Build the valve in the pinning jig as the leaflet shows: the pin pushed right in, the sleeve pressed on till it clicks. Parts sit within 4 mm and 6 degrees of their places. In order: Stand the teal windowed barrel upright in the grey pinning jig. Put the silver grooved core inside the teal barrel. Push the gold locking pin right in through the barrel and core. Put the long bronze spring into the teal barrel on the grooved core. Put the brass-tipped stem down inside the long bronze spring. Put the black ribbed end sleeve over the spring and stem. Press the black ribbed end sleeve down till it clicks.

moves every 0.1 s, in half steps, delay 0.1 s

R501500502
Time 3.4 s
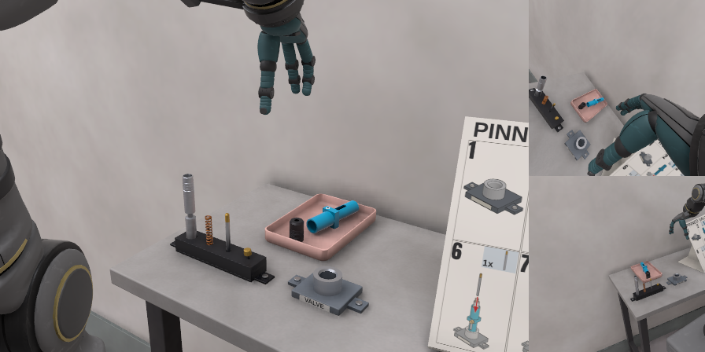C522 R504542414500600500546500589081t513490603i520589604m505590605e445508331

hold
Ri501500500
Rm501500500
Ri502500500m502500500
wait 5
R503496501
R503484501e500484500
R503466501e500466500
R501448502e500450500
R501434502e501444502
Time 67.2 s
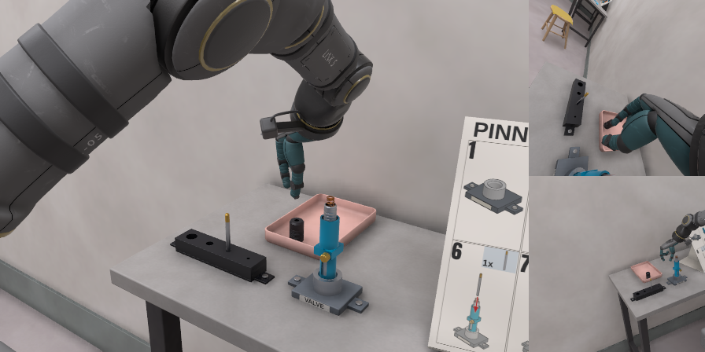C522 R505579432499600502471498596011t513523605i513556606m505537562e487505339

R393550558499494498500
R411554549499496498500
R435558534
R462558520500498500500
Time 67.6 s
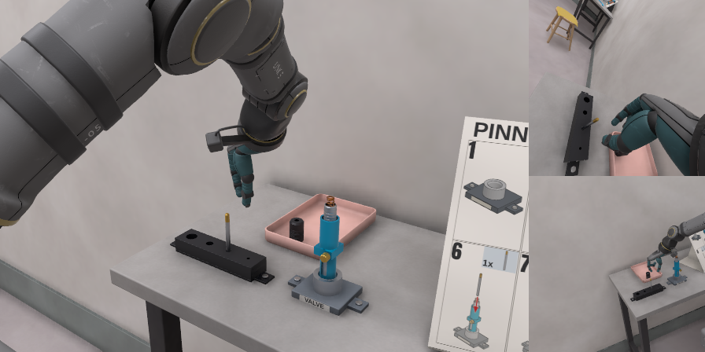C522 R488587441499600500468499595011t513523605i513556606m505537562e483506349

R483552508
R496536501
R500518500
hold
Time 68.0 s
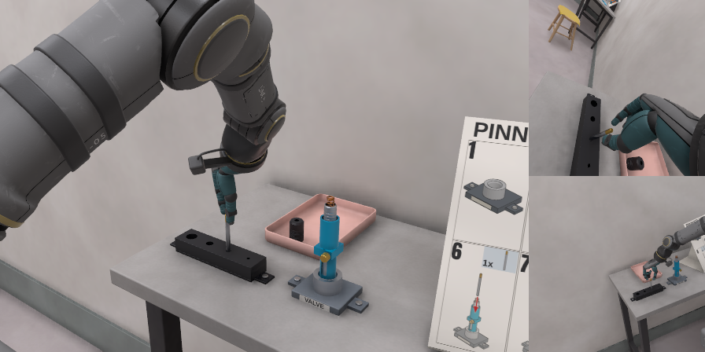C522 R483596444500600500467500594011t513523605i513556606m505537562e483510353

hold
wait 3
Rt500507500i500493500
hold
Rt500507500i501493500
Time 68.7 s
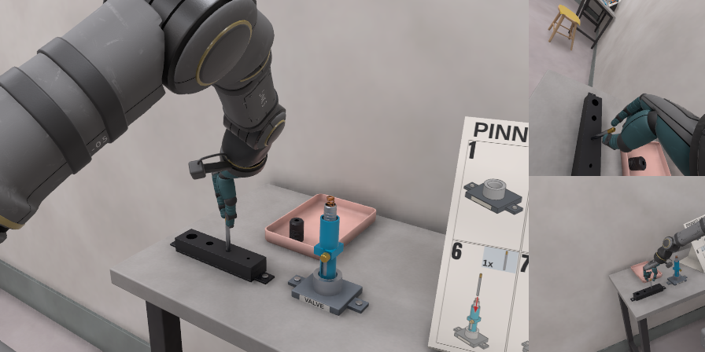C522 R483597444500600500467499594006t513526605i513553606m505537562e484511353

Rt500506500i501492500
Rt500506499i501493499
Rt500503499
Ri500497499m500500499
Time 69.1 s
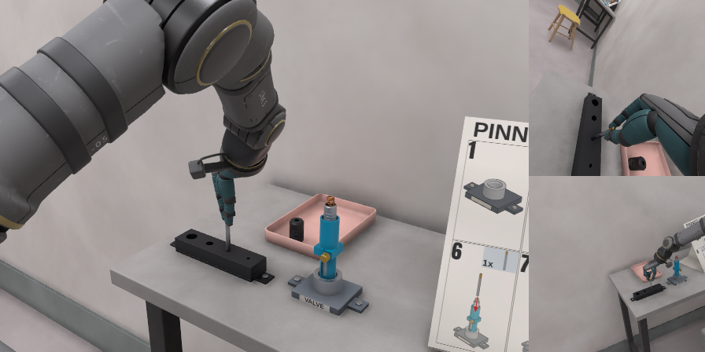C522 R483597444500600500467499594000t512531605i513547606m505537562e484511353

hold
hold
Rm500500499
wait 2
R502482499
R502462499
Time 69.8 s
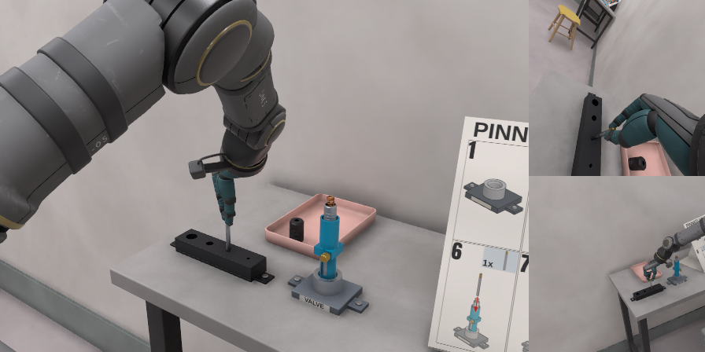C522 R483597444500600500467499594000t512530605i513547606m505537561e484511353

R502436499
R505418496497502500500
R522406490493504498500
R542400479487508497500
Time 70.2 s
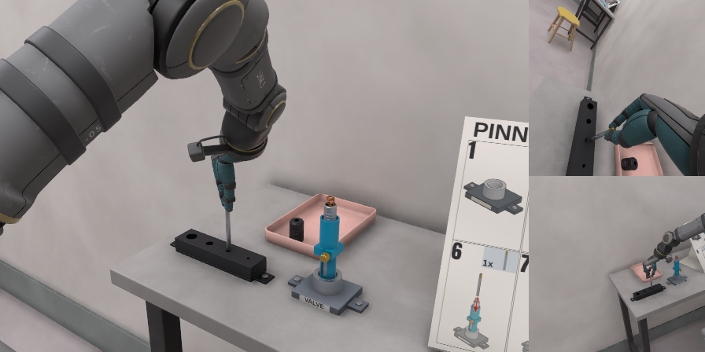C522 R483589444500600500467500594000t512530605i513547606m505537561e482507351

R565402466480514498500
R583406456477516498500
R595410449480514498500
R600412445
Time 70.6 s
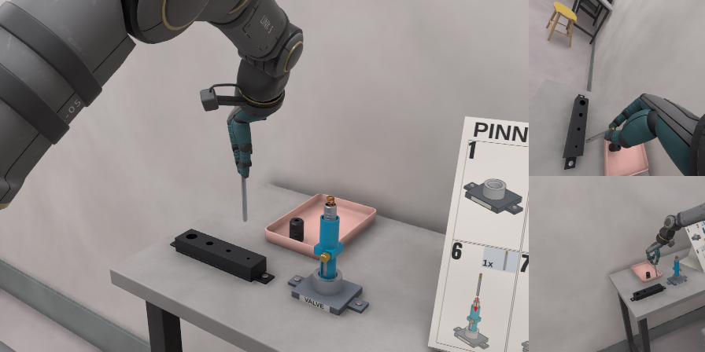C522 R492574439501600492473508596000t512531605i513547606m505537561e478500348

R602412441500500500500
R602414441511492501500
R600426439520486502500
R594442445523482502500
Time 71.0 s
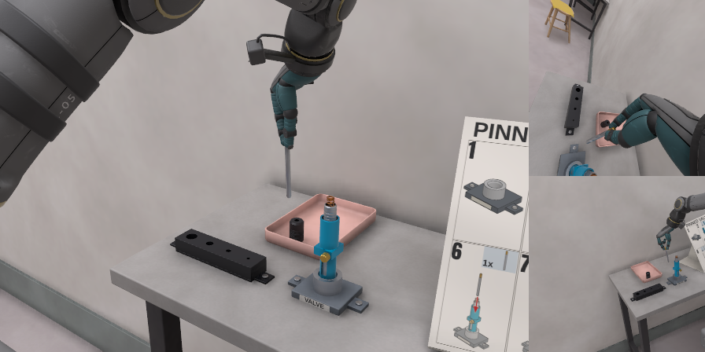C522 R509558429501600490474510596000t512531605i513547606m505537561e480499341

R567476459517486502500
R536506478
R514518491
hold
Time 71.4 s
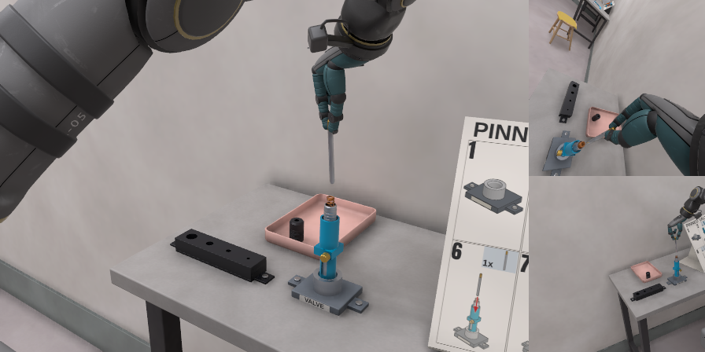C522 R519554423500600499467501595000t512531605i513547606m505537561e484500338

hold
R500502500
hold
hold
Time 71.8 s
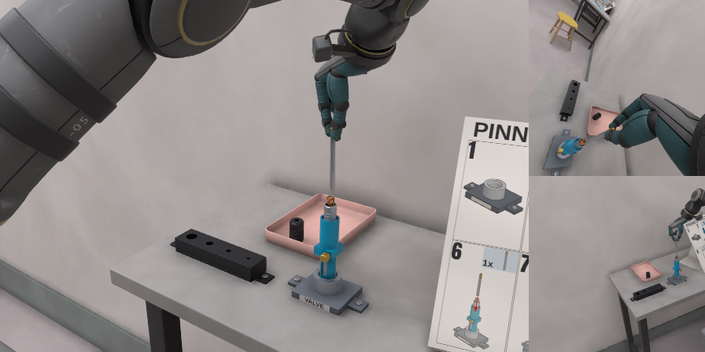C522 R520555423500600499467501594000t512531605i513547606m505537561e485501337

hold
hold
hold
hold
